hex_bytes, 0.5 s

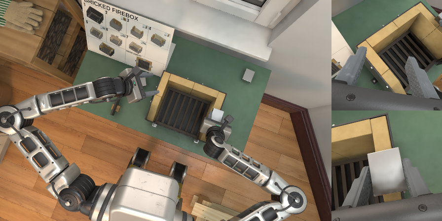R 205 982 70, 22 80 56, 94 -1 -35, 46. L -58 860 185, 66 72 22, 32 0 -95, 59. Base. Camera 1184, -1 100 10, 100 1 0

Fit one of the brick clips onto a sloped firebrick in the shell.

7AA7F3874813810825AD1800800800800800800764800800800
